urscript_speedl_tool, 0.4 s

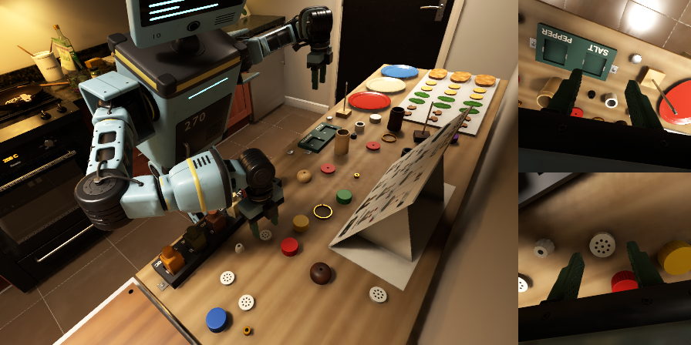R -46 597 487, 1 100 0, 78 -1 63, 55. L 183 435 1032, 1 100 0, 55 -1 83, 55. Base. Camera 1479, -7 64 77, 99 10 0

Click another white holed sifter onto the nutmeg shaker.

speedl(in_tool([0.002, -0.008, 0.054, 0.00, 0.00, 0.00]), a=5) # right
rq_move(128) # right
speedl(in_tool([0.000, 0.000, 0.000, 0.00, 0.00, 0.00]), a=5) # left
rq_move(128) # left
set_base([0.000, 0.000, 0.000])
